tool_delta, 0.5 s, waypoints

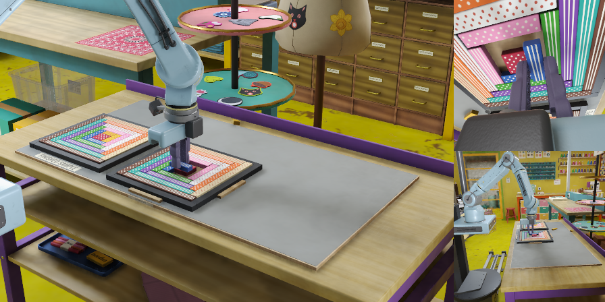R -94 581 1255, -1 100 0, -62 0 -78, 15. Base. Camera 1352, 0 41 91, 100 1 0

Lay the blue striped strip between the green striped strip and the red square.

R500502506500500499485 B500500500
